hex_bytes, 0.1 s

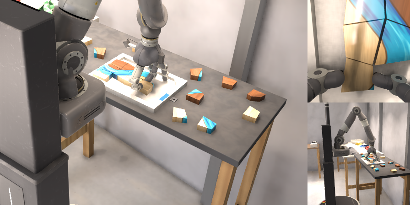R 44 895 1330, -2 100 2, 56 -1 83, 40, tips 0 -33 159, 30 96 176, 0 30 160, -30 95 176. Base. Camera 926, 5 59 81, 100 -9 0

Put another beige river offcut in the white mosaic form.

800800800800800800B5B8007F2801800800800800819800800800800800800800
